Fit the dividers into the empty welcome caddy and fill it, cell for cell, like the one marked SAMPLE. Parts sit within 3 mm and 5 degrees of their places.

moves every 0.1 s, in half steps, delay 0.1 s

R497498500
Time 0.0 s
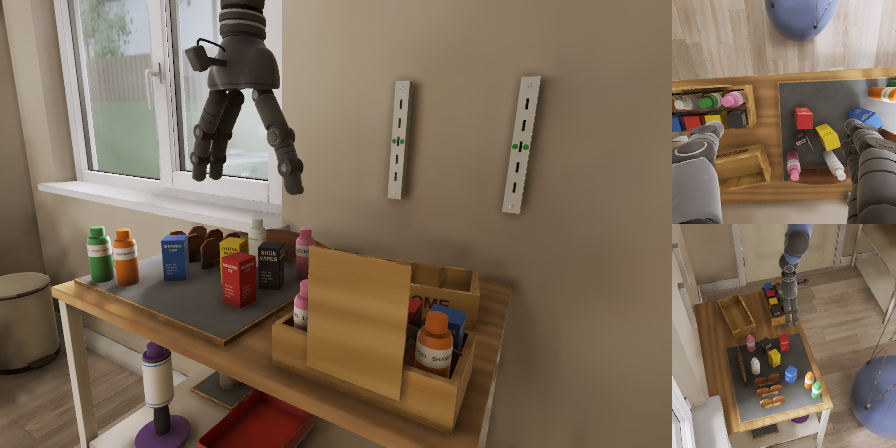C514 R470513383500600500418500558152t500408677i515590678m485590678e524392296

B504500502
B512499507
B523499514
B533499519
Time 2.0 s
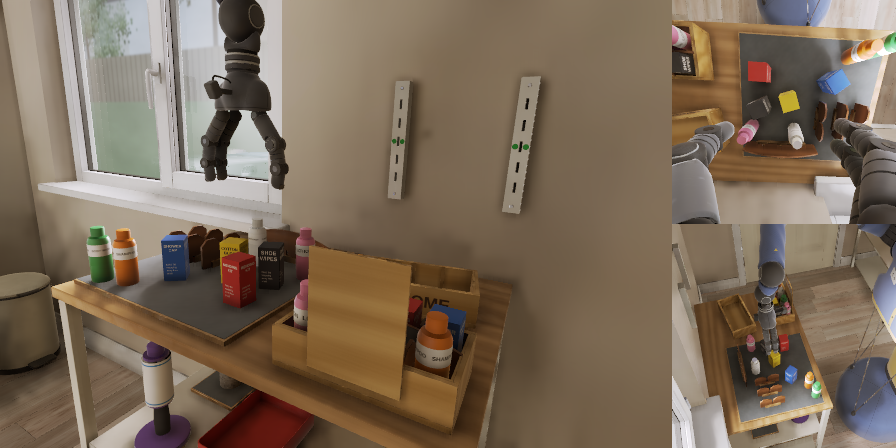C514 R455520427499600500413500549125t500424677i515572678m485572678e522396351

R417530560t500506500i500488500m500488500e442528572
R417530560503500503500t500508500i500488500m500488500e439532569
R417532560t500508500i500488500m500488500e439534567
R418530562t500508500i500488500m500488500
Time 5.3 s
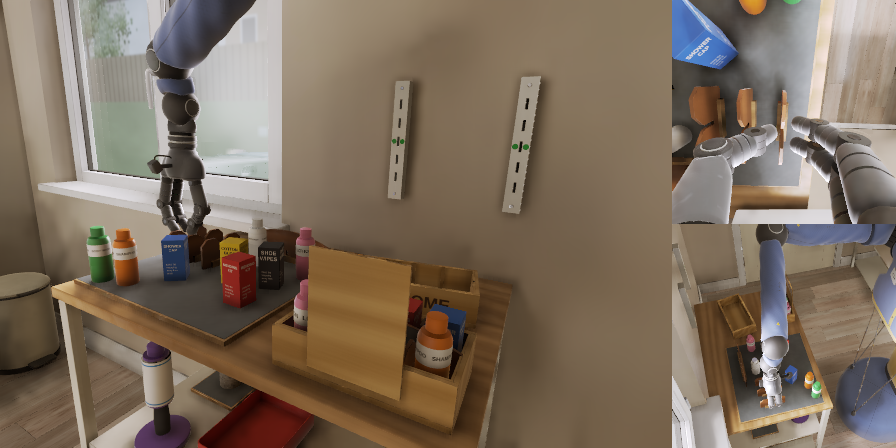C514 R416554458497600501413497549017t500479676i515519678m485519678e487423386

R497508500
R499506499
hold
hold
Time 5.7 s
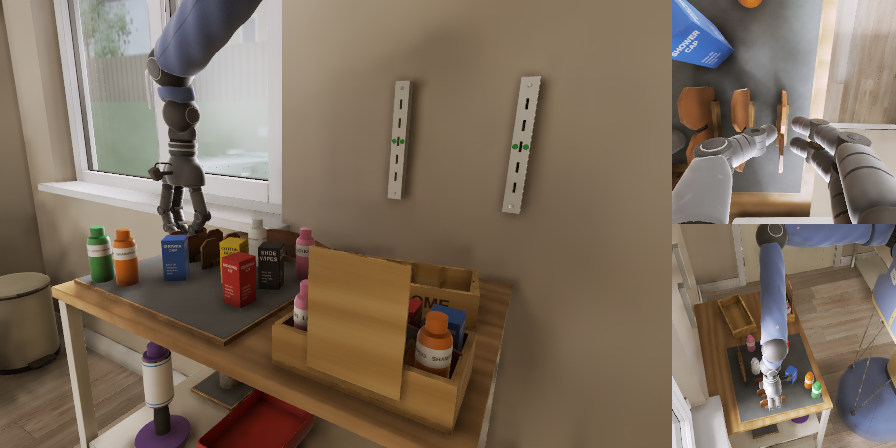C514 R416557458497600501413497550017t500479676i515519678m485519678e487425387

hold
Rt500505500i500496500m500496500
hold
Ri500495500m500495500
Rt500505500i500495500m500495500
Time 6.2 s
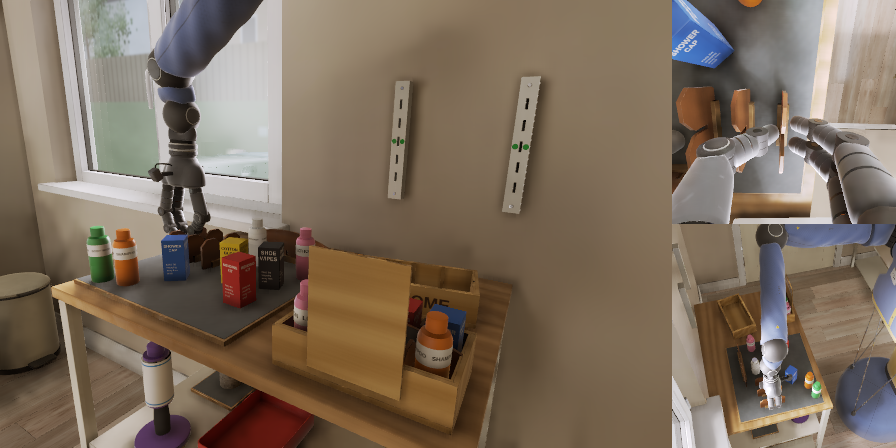C514 R416557458497600501413497550010t500484676i515516678m485516678e487425387

Ri500496500m500496500
Rt500504500i500495500m500495500
Rt500499500i500495500m500495500
Rt500505498i500497499m500497499
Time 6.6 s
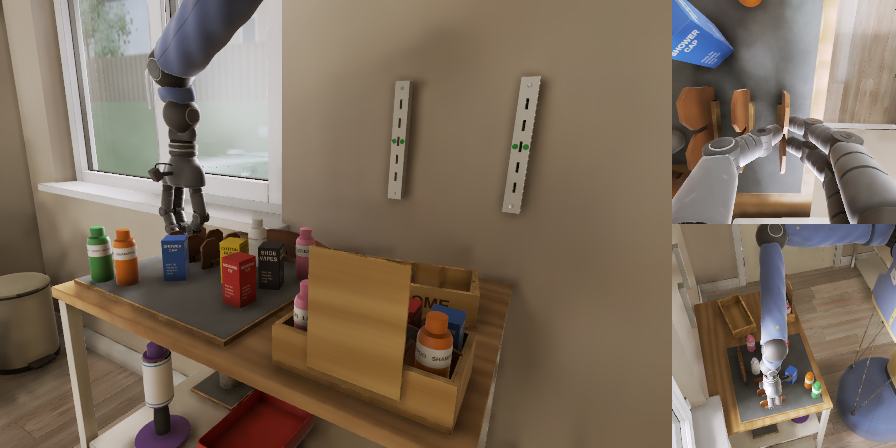C514 R416557458497600501413497550003t500487677i515512678m485512678e487425387

Rt500515493i500491495m500491495
Rt500524488i500485492m500485492
R497486500t500524487i500483491m500483491
R497462500t500523488m500483492
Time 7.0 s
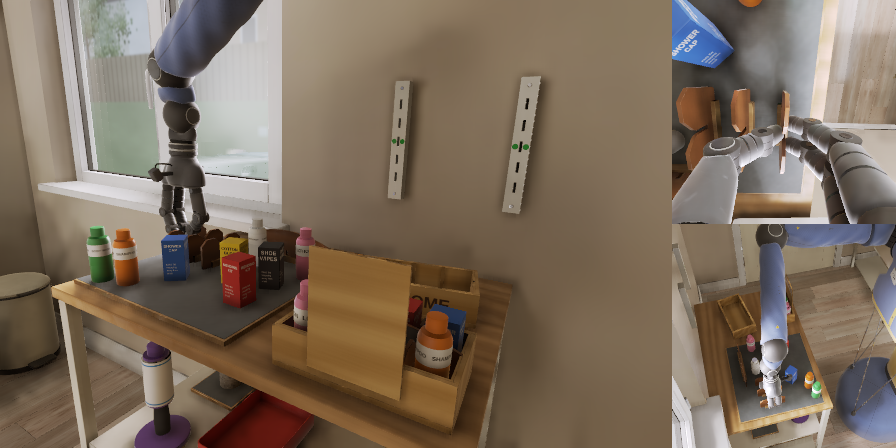C514 R416557458497600501413497550000t500489676i515510677m485510677e487425387

R497434500i500483492
R497412500500498500500e505446485
R511404495e512440478
R533408485500498500500e528442468
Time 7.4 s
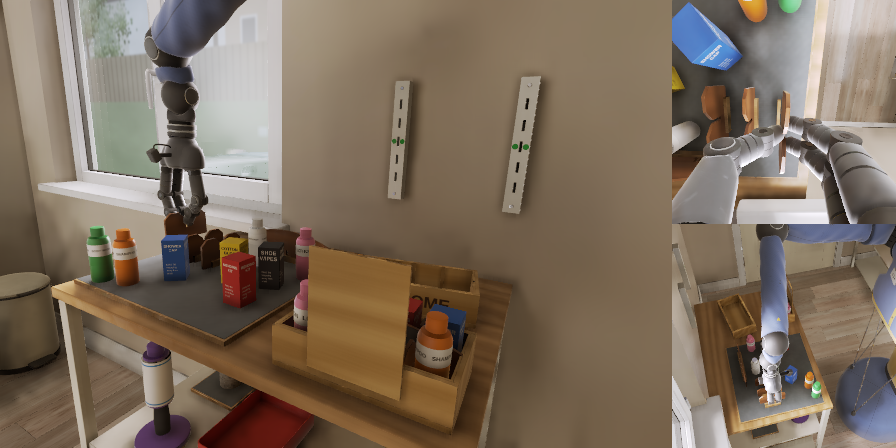C514 R416542458497600502413496549000t500489676i515510677m485510677e489413383

R559428477e546454459
R580454468499496501500e560470453
R594478463497496500500e570484449
R598490461499496499500e572492448
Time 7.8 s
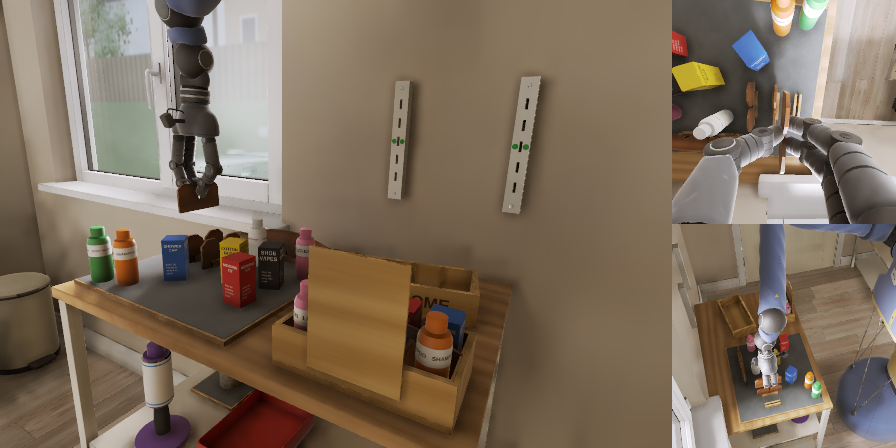C514 R431529452496600502412496547000t500489676i515510677m485510677e502404371

R597496460499496499500e568494446
R597496460499496499500e568496444
R598496461499496499500e564494442
R600498460499496499500e561496442
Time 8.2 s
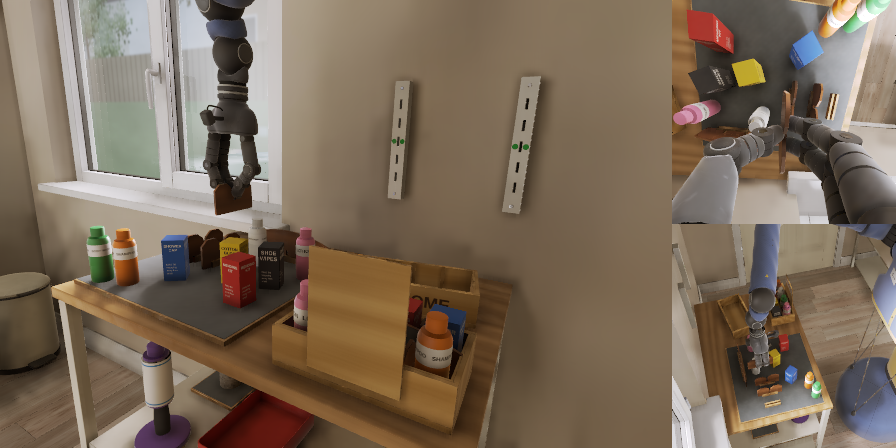C514 R453528443497600502410496544000t500489676i515510677m485510677e518402358

R597498460500496500500e559502441
R597498460500496500500e555500439
R598496461499496499500e551500440
R598496461499496499500e547500442
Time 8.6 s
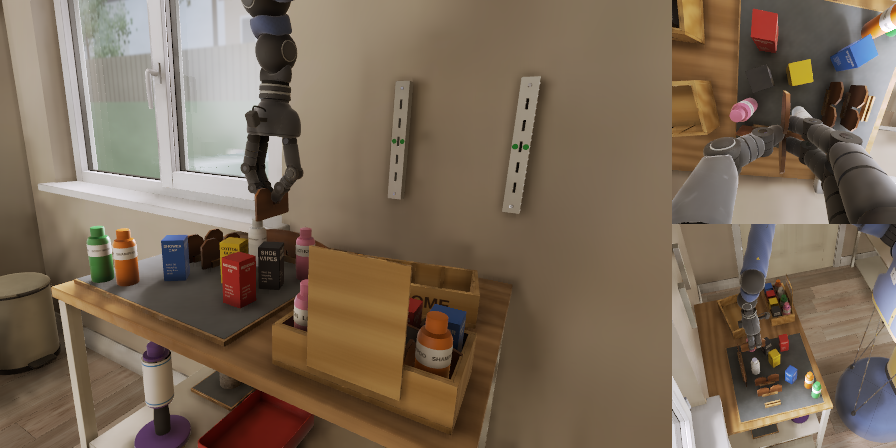C514 R475528434496600502409496541000t500489676i515510677m485510677e530401344

R596498461499496499500e545502440
R597498460499494499500e542504440
R598496461e541502439
R598496461501496499500e537502440
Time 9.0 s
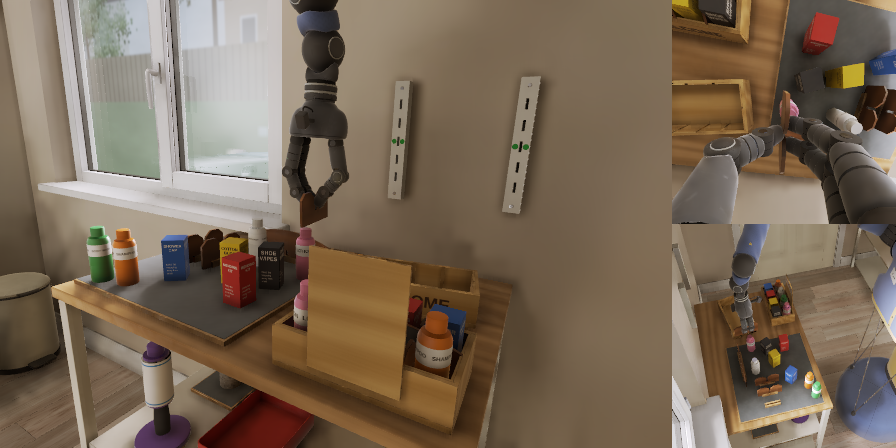C514 R497528425496600501407496538000t500489676i515510677m485510677e540401329

R596496461501496499500e535504439
R597496460499496499500e534512443
R598496461499496499500e539534443
R598498461499496499500e538536444
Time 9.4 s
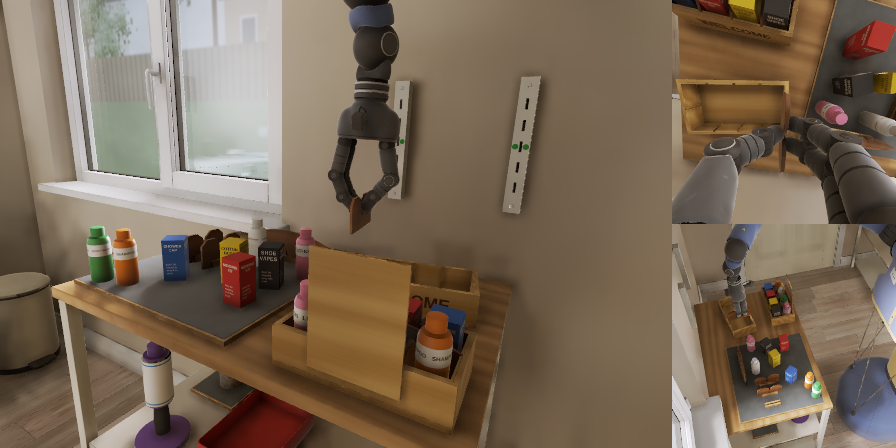C514 R520528417496600501406496535000t500489676i515510677m485510677e548404315

R598498461e529522447
R596498461500498497500e522512454
R587512464500496497500e519516462
R569534470e515522478
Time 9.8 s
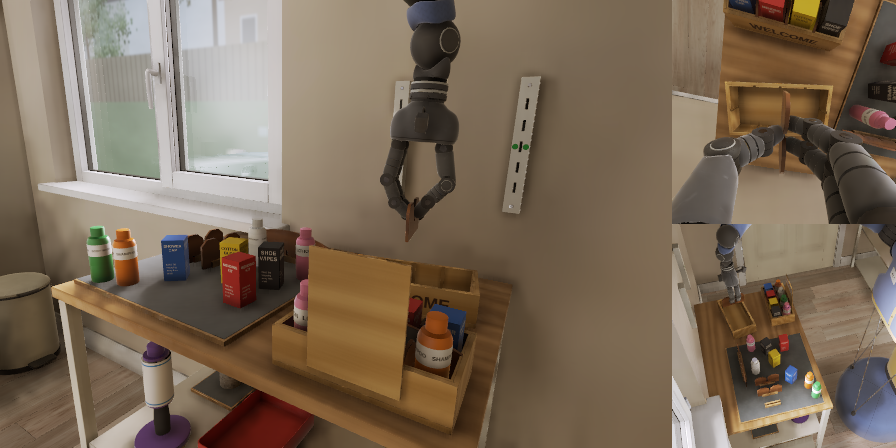C514 R542529408496600501406496533000t500489676i515510677m485510677e554408303

R546546481e514538492
R521546491e517556498
R504536496e514552500
R497526497e507530502
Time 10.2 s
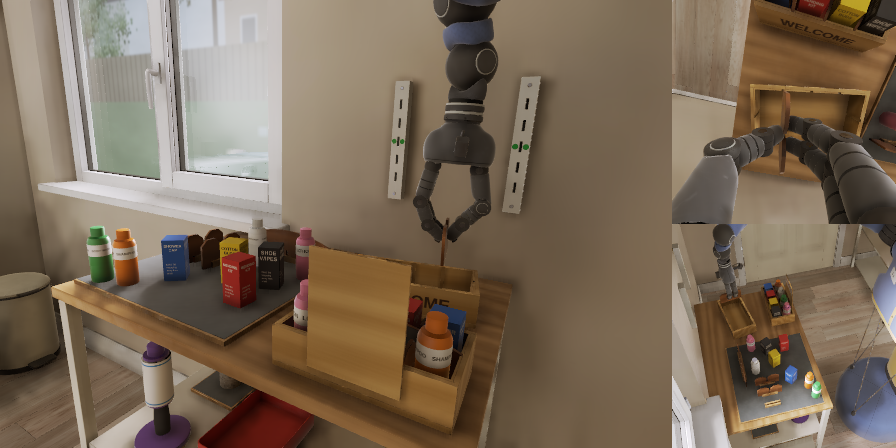C514 R551537405496600501405496532000t500489676i515510677m485510677e557414302

R496514498
R496508501
R496506501
R497504500500498500500
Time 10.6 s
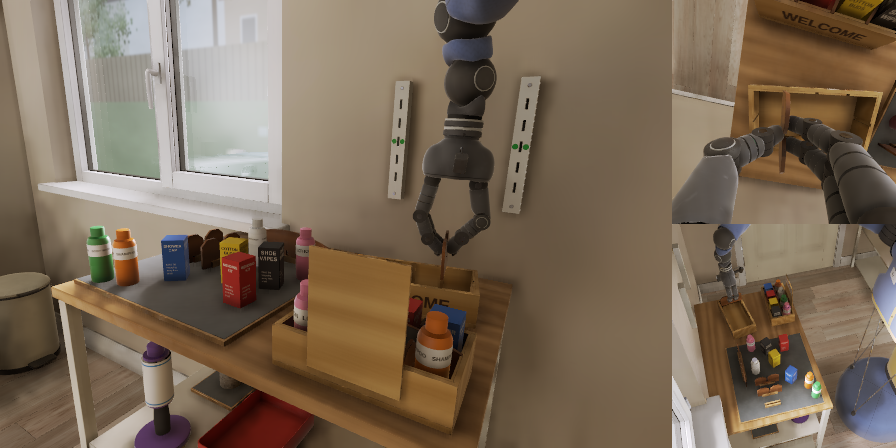C514 R551543405497600501405497532000t500489676i515510677m485510677e557418302

R499502499
hold
R496498498
R496498498
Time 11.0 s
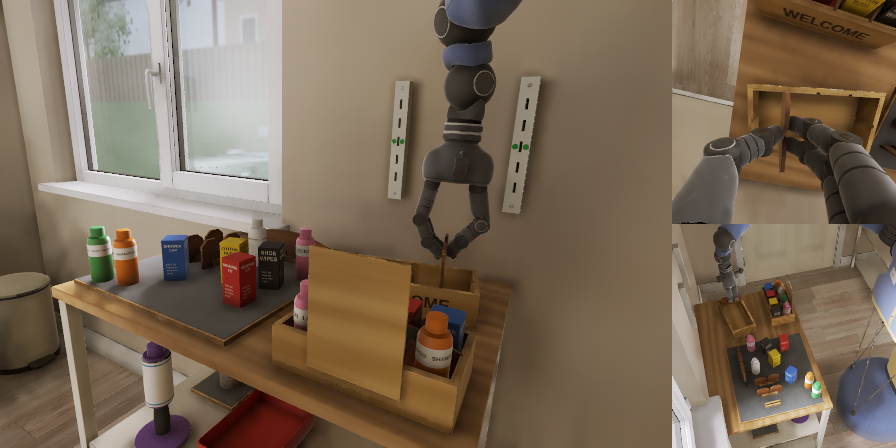C514 R551544405497600501405496531000t500489676i515510677m485510677e558419302

hold
hold
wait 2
R500498500501500504500
R501500501503498509500
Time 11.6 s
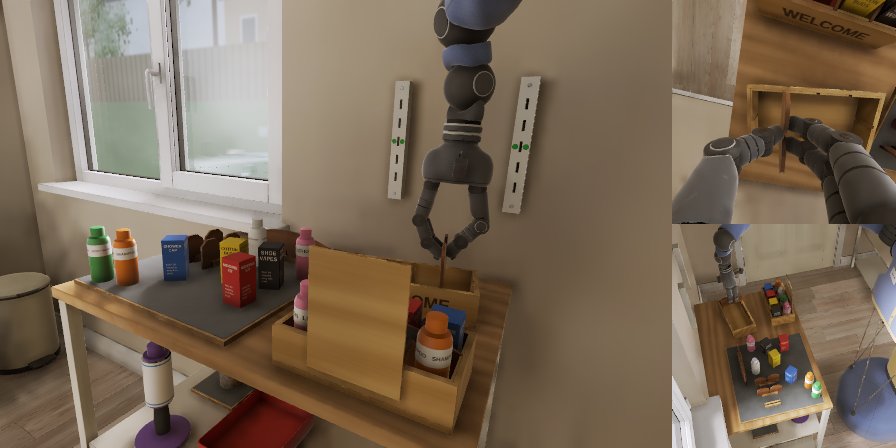C514 R550544404497600501405497531000t500489676i515510677m485510677e558419302

R500502500
R499504499
R497502500
R497500500
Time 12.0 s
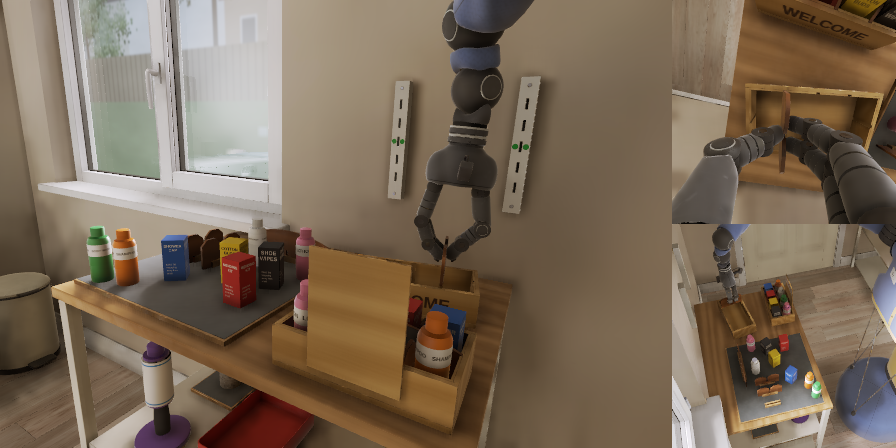C514 R551545405493600502405492530000t500489676i515510677m485510677e558420301

R497500500
R499502499
R499502499
hold
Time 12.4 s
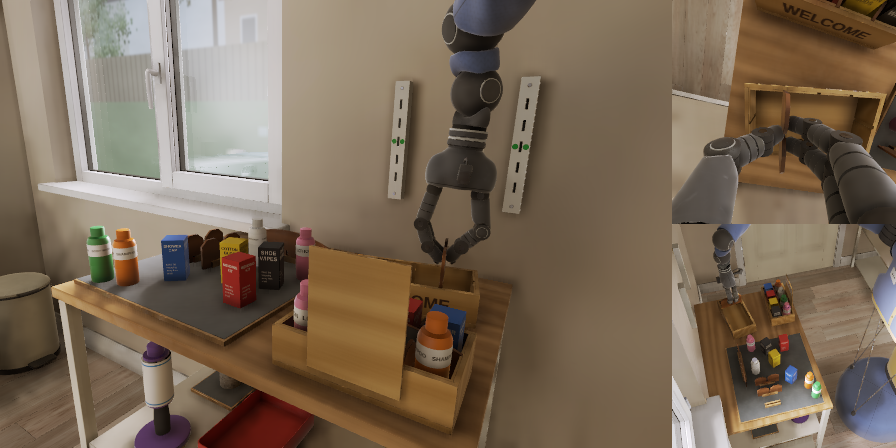C514 R551546405493600502405492530000t500489676i515510677m485510677e558421301

R497500500
R497498500500500500500
hold
hold
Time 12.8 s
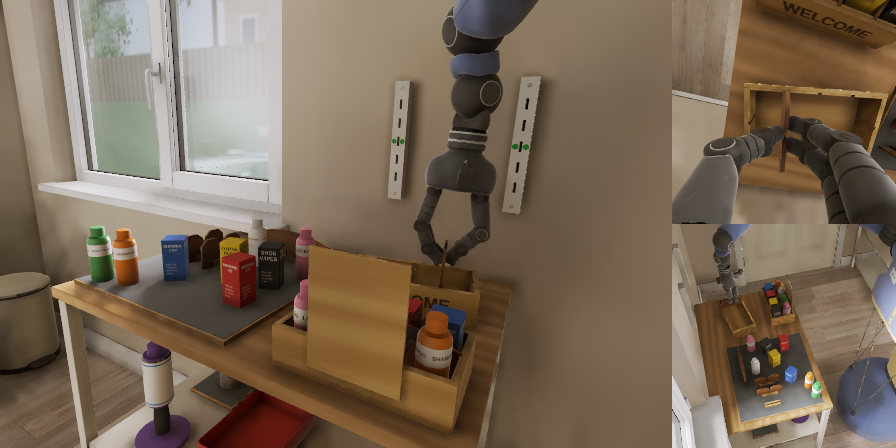C514 R551547405492600502405492530000t500489676i515510677m485510677e558421301

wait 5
R496502498
R496508498
R496516498501500499500
R496520498
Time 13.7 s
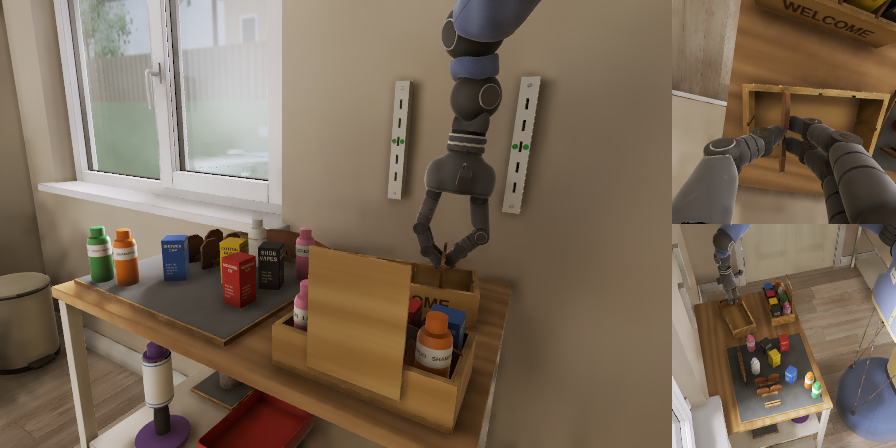C514 R551548405493600502405492530000t500489676i515510677m485510677e558422301

R497522497
R497520500
R497520500
R497518500
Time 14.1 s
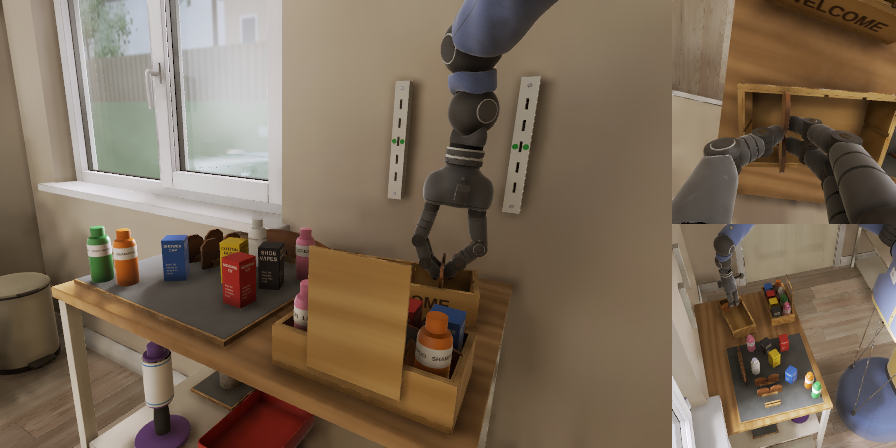C514 R551554405493600502405493530000t500489676i515510677m485510677e559425302

R497514497e504528502
R497510497e506536500
R497506500
R497504500
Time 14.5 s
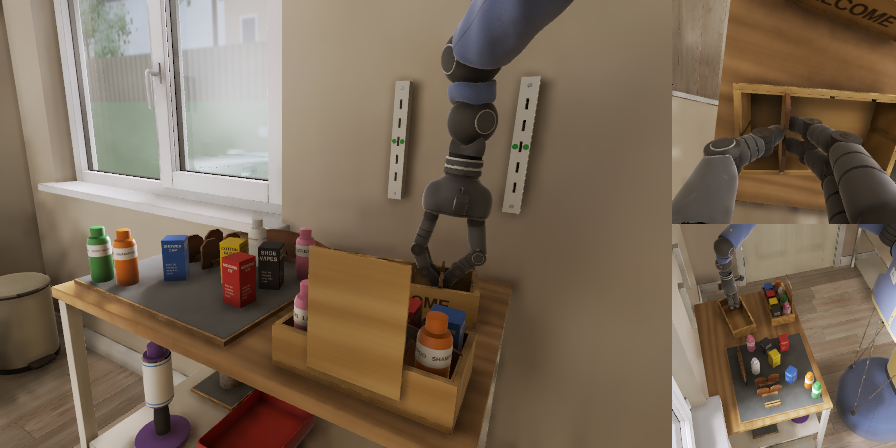C514 R551558405493600502405492530000t500489676i515510677m485510677e560430302

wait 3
Rt500517492i500486494m500487494
Rt500506497i500495498m500496498
Rt500499500i500501500m500501500
Rt500498500i500502500m500502500
Rt500497500i500503500m500503500
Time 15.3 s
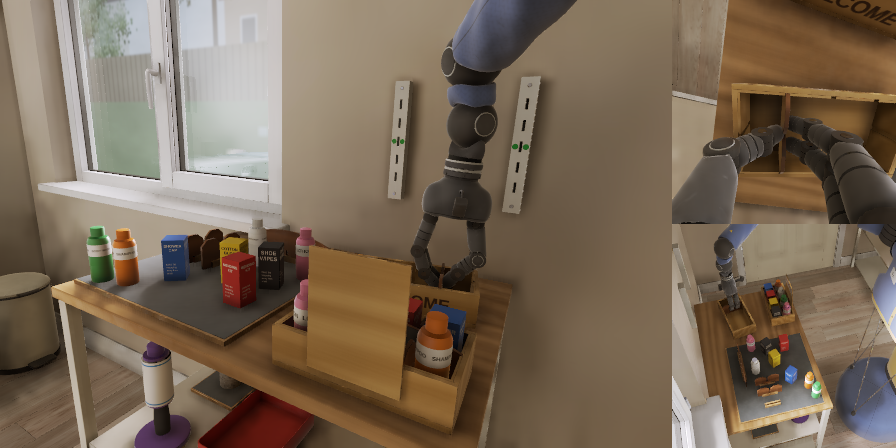C514 R551558405493600503405493530003t500487676i515512678m485512678e560430302

Rt500496500i500504500m500504500
Rt500494500i500505500m500505500
Rm500505500
Ri500503500
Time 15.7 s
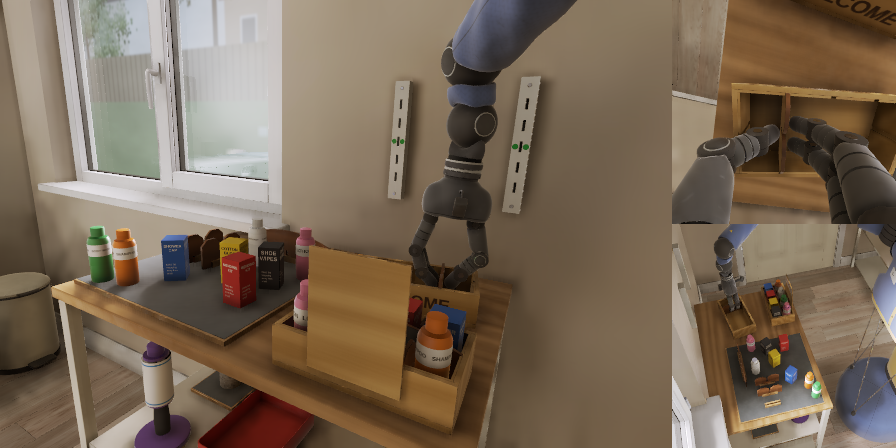C514 R551558405493600503405493530012t500482676i515517678m485516678e560430302

hold
R497494500
R497474500
R497450500
R493426501
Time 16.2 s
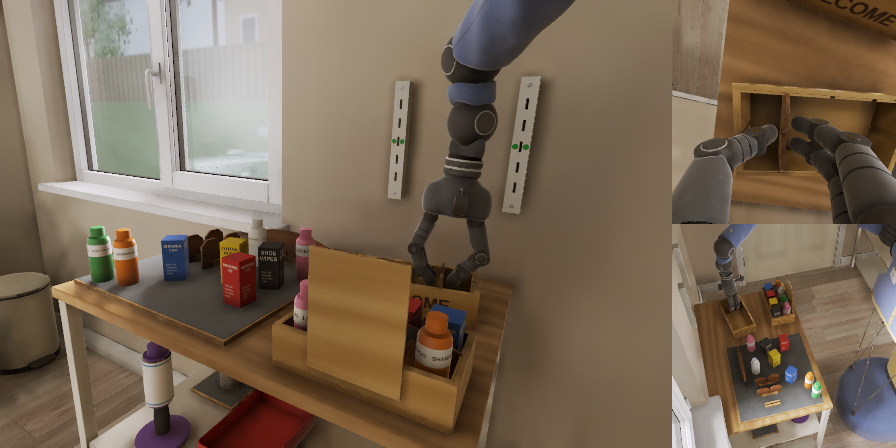C514 R551556405493600503405493530016t500480676i515519678m485519678e560430301

R483416502e493464501
R457424513499502499500e488462514
R429442527499504499500e485474531
R410464533497504500500e483486543
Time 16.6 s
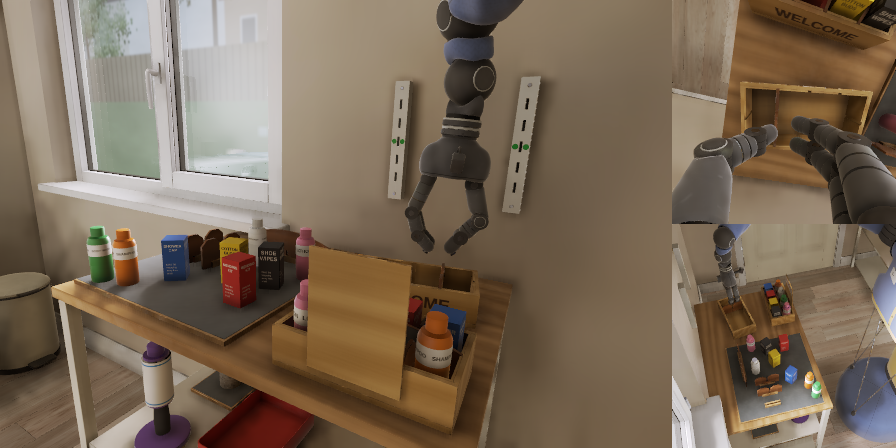C514 R544539407494600503405493531016t500480676i515519678m485519678e558420302

R403480535499504501500e482496551
R400490535500504500500e480498552
R402494533500504500500e477502557
R402496533500504500500e476502559
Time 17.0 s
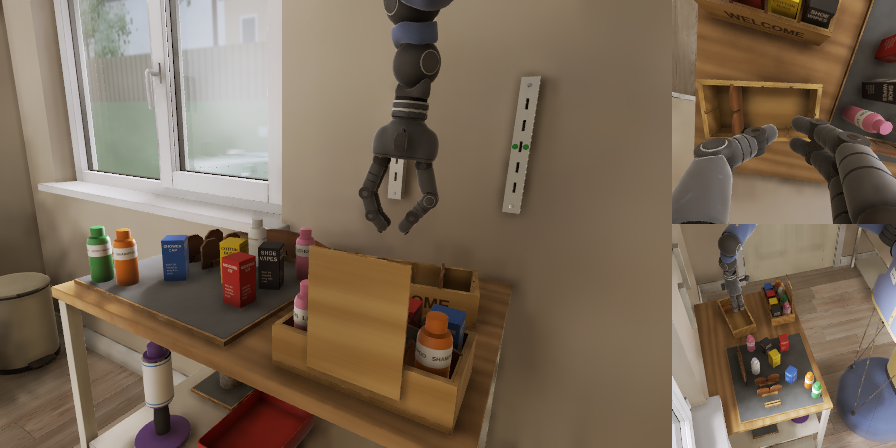C514 R524535415494600503406494534016t500480676i515519678m485519678e553418314

R402496533500506500500
R400496535500506500500
R400498535500504500500e467504564
R402498536500504500500e463502566
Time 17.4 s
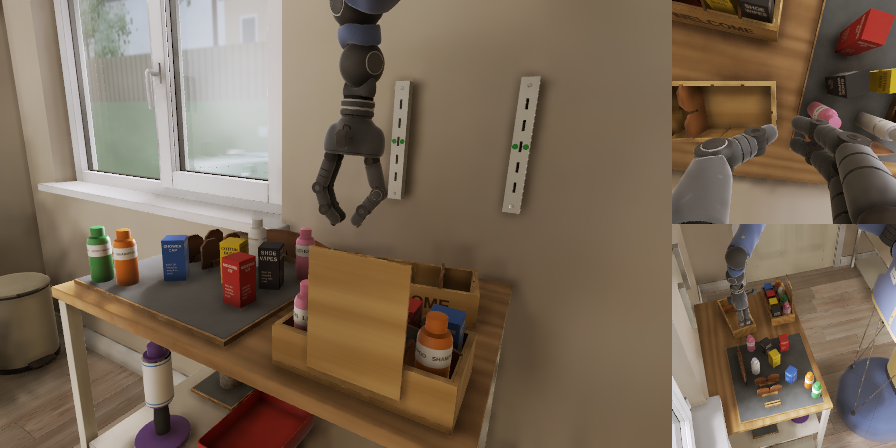C514 R502535423495600502408494538016t500480676i515519678m485519678e547418328

R402496533500506500500e460502566
R402498533500506500500
R402496536500504500500
R402498536500504500500
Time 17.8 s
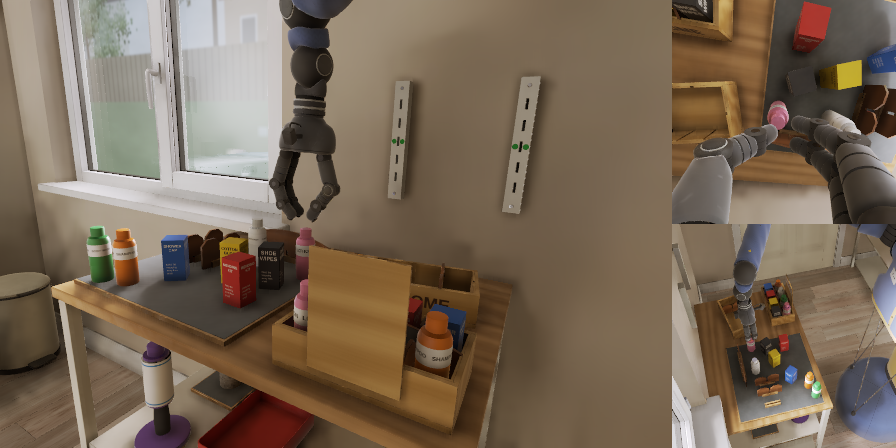C514 R484535430496600502409495541016t500480676i515519678m485519678e540418339

R402498536500504500500e449504565
R402498533500504500500e446504565
R402496533500504500500e445508564
R402498533500504500500e436500564
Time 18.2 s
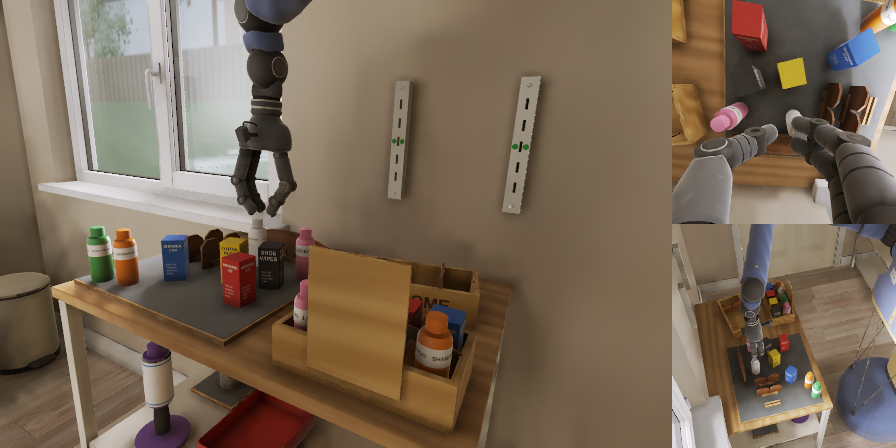C514 R463535438496600502410496544016t500480676i515519678m485519678e528419354

R402498536500504500500e425474561
R402498536501504499500e424478559
R404502533501504499500e431500555
R420520527e445522547
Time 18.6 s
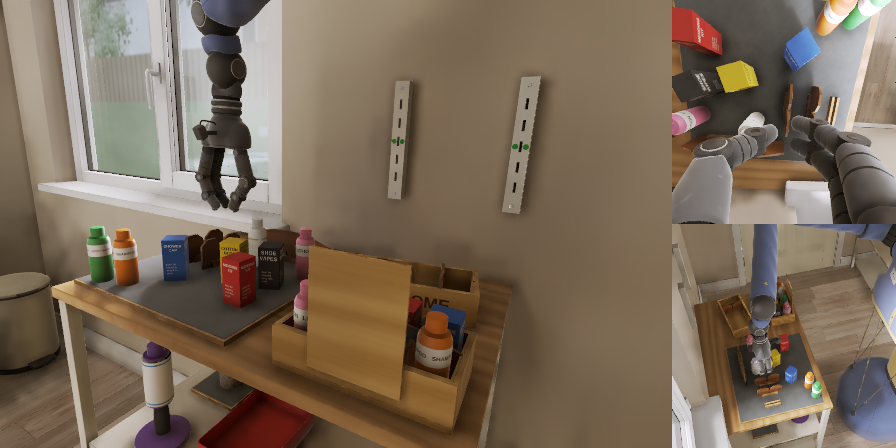C514 R439535447497600501412497547016t500480676i515519678m485519678e508415371

R442534520501502501500e462534536
R467536512e478532524
R483530502500502500500
R493520498
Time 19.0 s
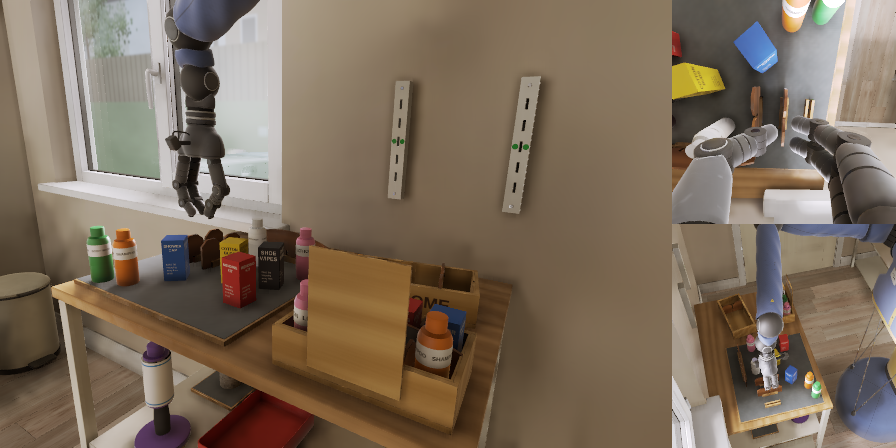C514 R428542451497600501413497549016t500480676i515519678m485519678e502420377

R496512498
R497506500
R497504500
hold
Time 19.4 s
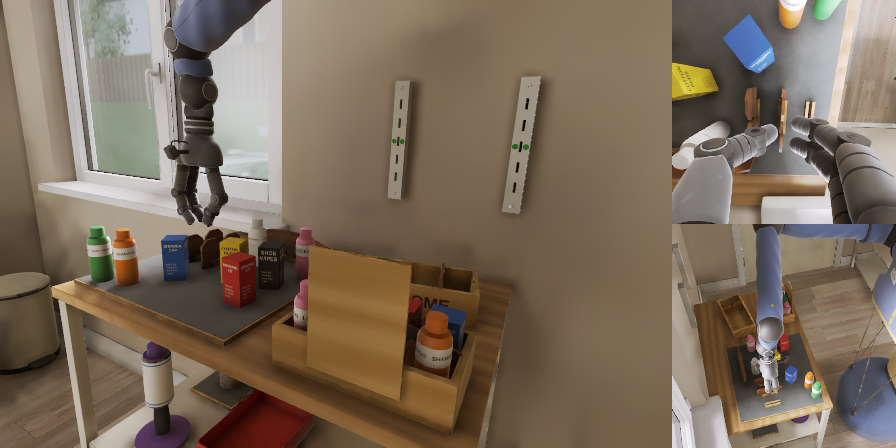C514 R428545451497600501413497549016t500480676i515519678m485519678e501422378

R497500500
hold
hold
R497498497
hold
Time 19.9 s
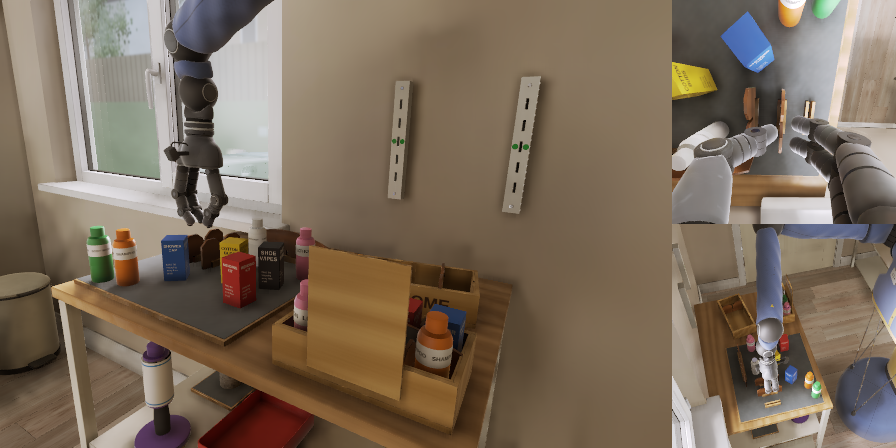C514 R428546451497600501413497549016t500480676i515519678m485519678e501422378

hold
hold
R500518500
R500536500
R499540499
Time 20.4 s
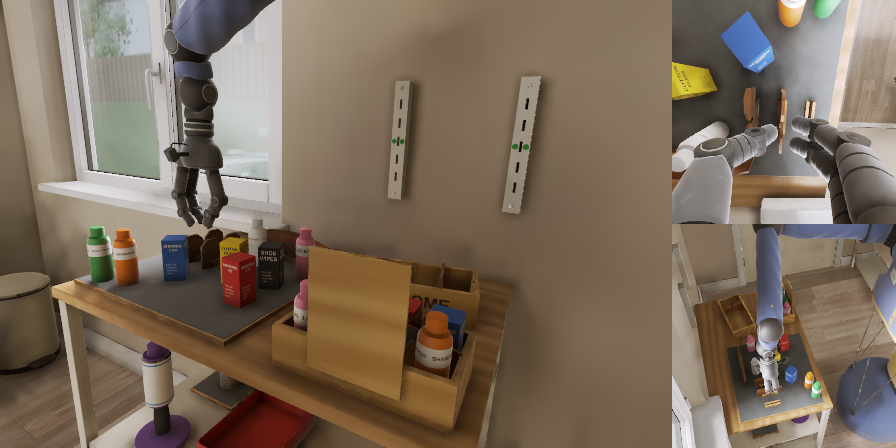C514 R428549451497600501413497549016t500480676i515519678m485519678e502426378

R499534499
R499526499
R499516499
R499510499
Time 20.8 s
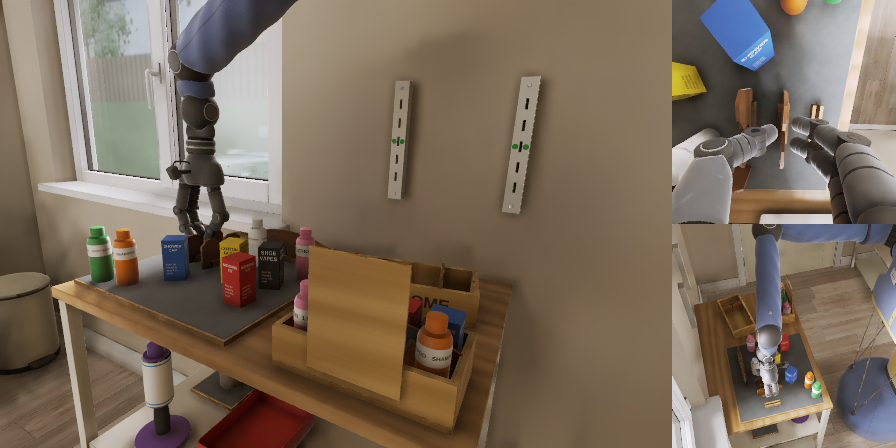C514 R428556451497600501413497549016t500480676i515519678m485519678e502430379

R499506499
R497502500e499500501
hold
hold
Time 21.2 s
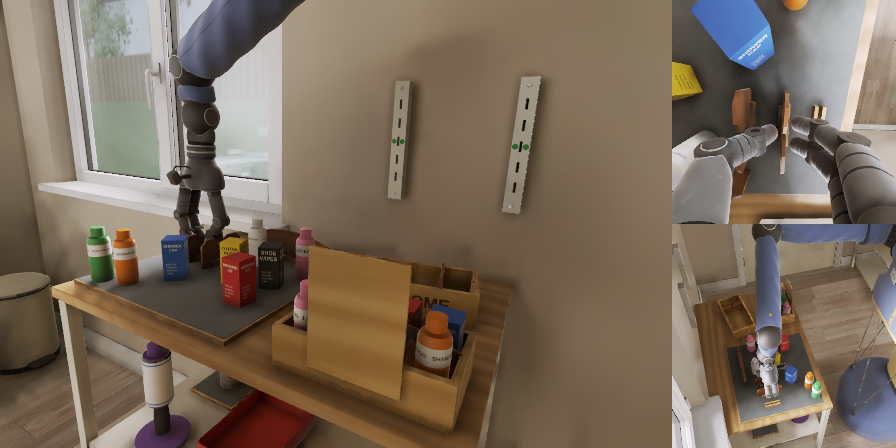C514 R428557451497600501413496549016t500480676i515519678m485519678e501430380

hold
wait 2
Rt500504500i500496500m500496500
hold
Ri500496500
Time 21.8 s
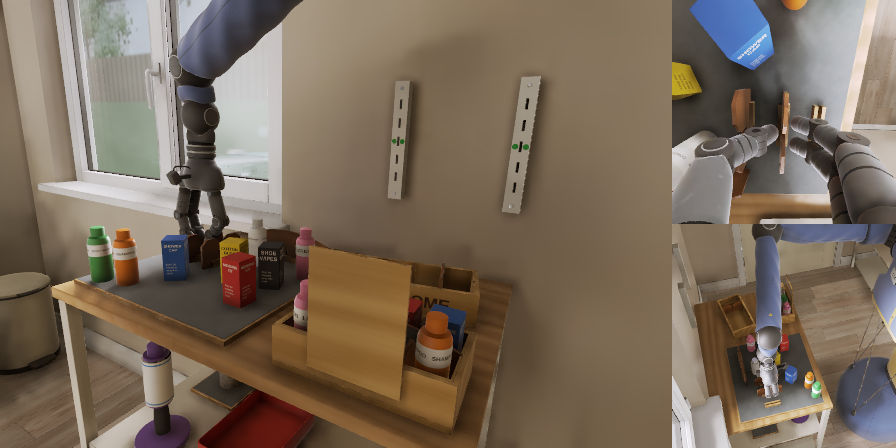C514 R428557451497600501413496549011t500483676i515516678m485516678e501430379

Rt500504500i500496500m500496500
Ri500496500m500496500
Rt500504500i500496500m500496500
Rt500504500i500496500m500496500
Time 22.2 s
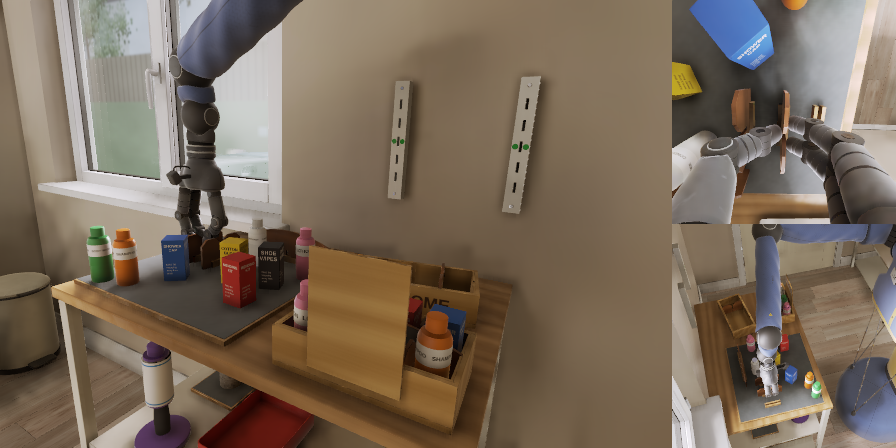C514 R428557451497600501413496549003t500487676i515512678m485512678e501430379

Rt500499500i500501500m500501500
Rt500508496i500494497m500494497
Rt500517492i500487494m500487494
Rt500523488i500482492m500482492
Ri500482492
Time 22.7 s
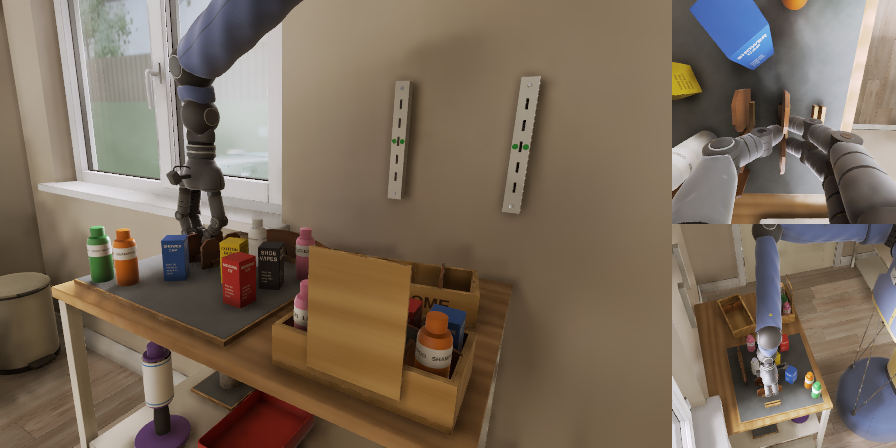C514 R428558451497600501413496549000t500489675i515511677m485511677e501430379

R499484499i500482492
R499462499
R497436500500498500500
R497414500e500450489
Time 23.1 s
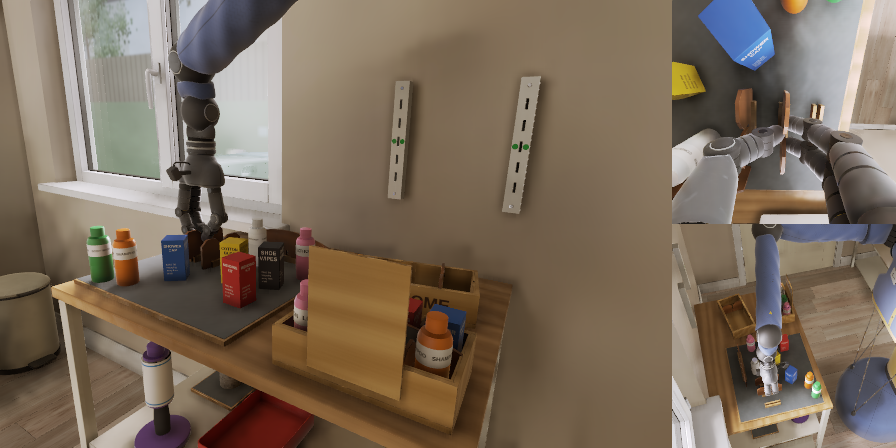C514 R428552451497600501413496549000t500489675i515511677m485510677e502425378

R510406496e509444480
R530408488500498500500e523446469
R554426479500496500500e542456457
R578452469499496499500e552468450
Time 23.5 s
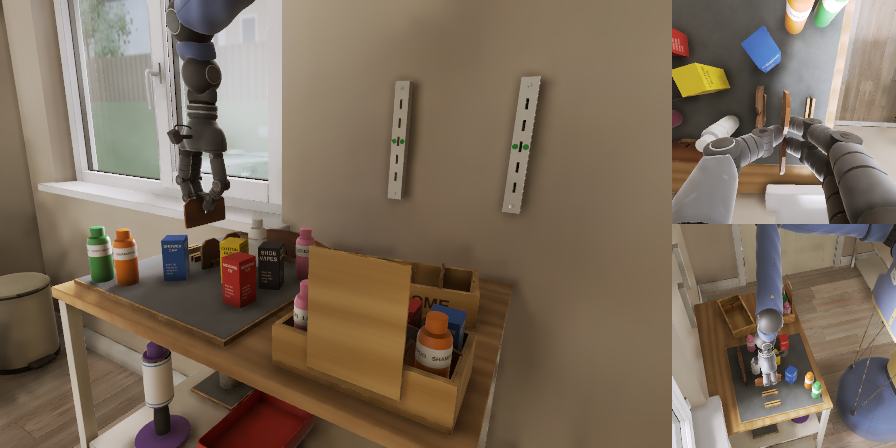C514 R433533449497600502412496547000t500489675i515511677m485510677e508413371

R591476465497496500500e559482446
R596488464499496501500
R596494464500496500500
R594496463499496499500
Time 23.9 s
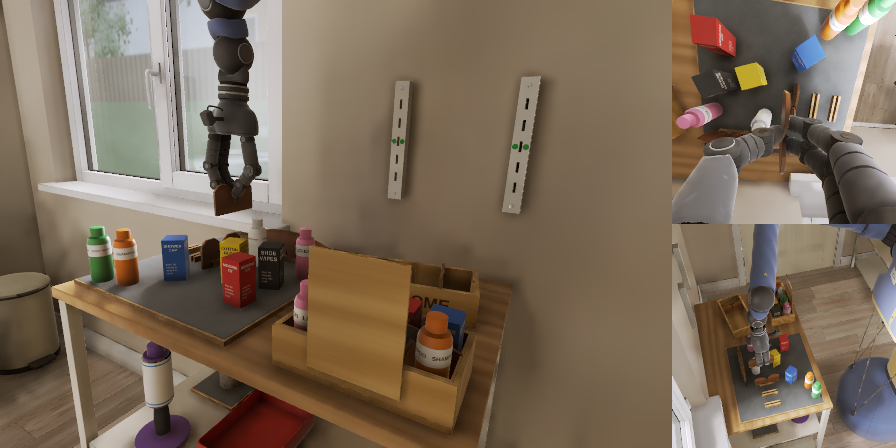C514 R451528442496600502411496545000t500489675i515511677m485510677e519410360

R594498463499494499500e554496440
R594498463e551492437
R597496463501496499500
R597496463499494499500
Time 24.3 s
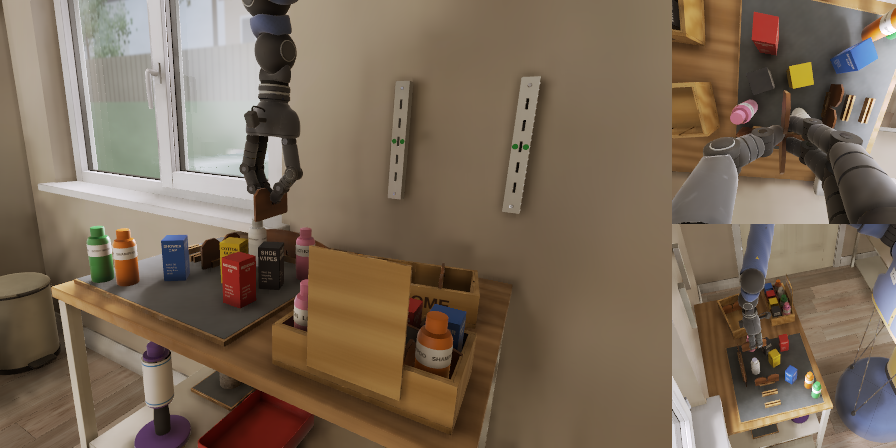C514 R475528433496600502409496541000t500489675i515511677m485510677e534409342

R597498463499494499500
R597498463499496499500e542502437
R598498461500496500500e537496437
R597494463501494499500e535502439
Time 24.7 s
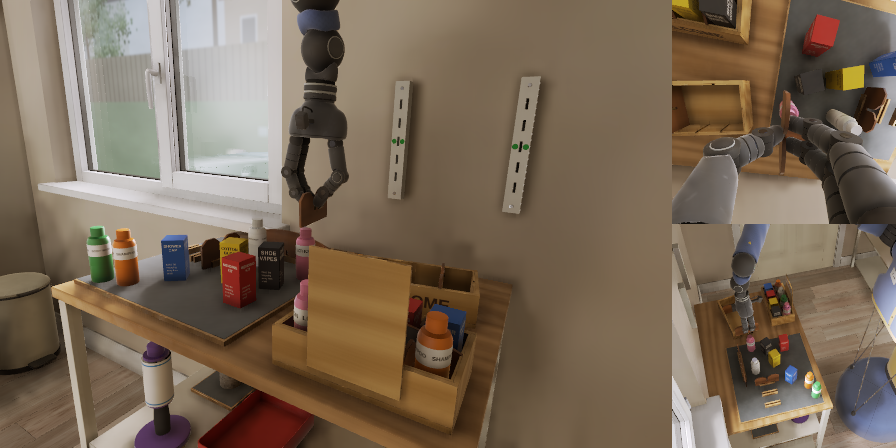C514 R494528426496600501408496538000t500489675i515511677m485510677e542409331

R596496461500494497500e532506441
R597498463499496499500e530506444
R597498463499496499500e527508447
R596500464e525508448
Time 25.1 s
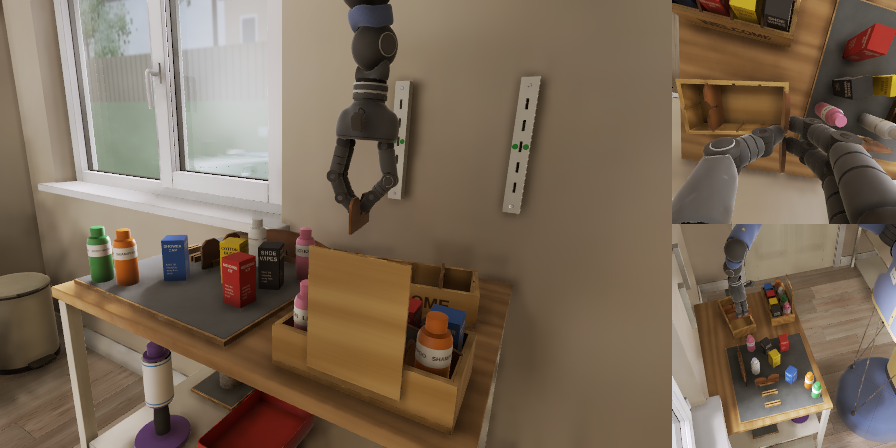C514 R516528417496600501406496534000t500489675i515511677m485510677e549409317

R584516467499498499500e521516461
R564536475500496500500e518526475
R537548484
R516544493
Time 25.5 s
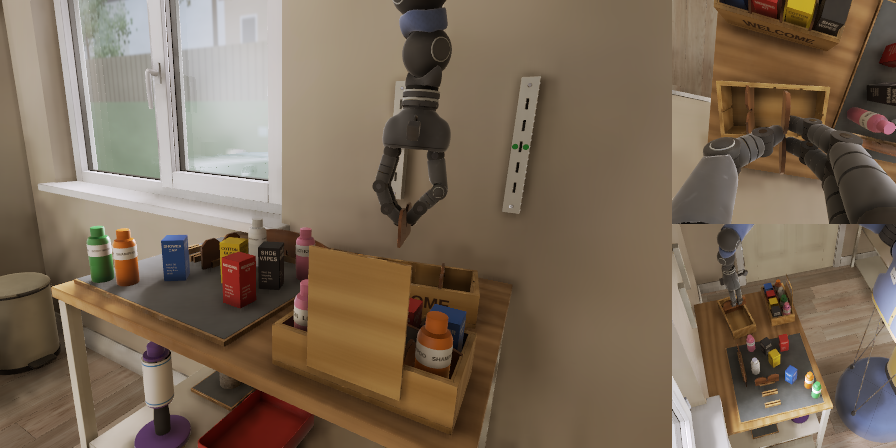C514 R536534410495600501405495531000t500489675i515511677m485510677e555414307

R503534497500500497500
R497522497
R496514498
R497510500
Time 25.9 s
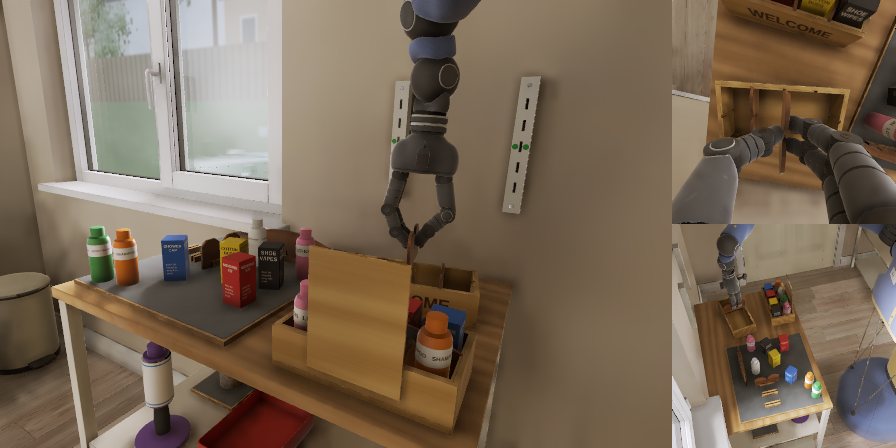C514 R537542409496600501405496531000t500489675i515511677m485510677e555417308

R497506500
R497502500
R497502500
hold
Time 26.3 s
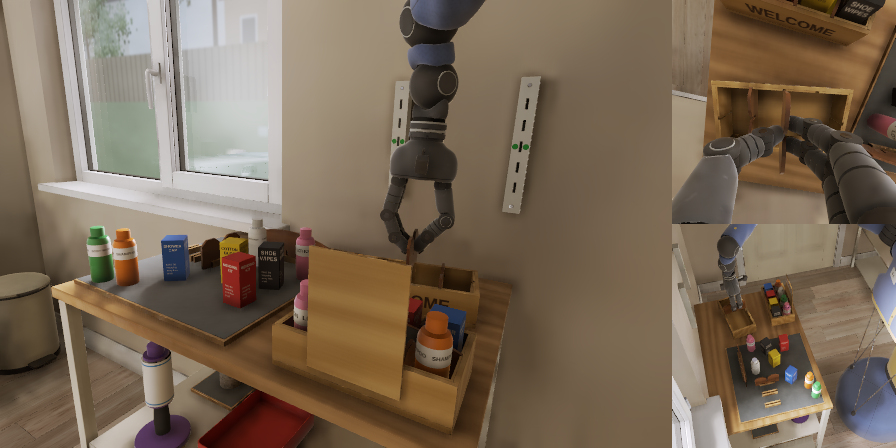C514 R537544409496600501405496531000t500489675i515511677m485510677e555418308

R499498499
hold
R496498498
hold
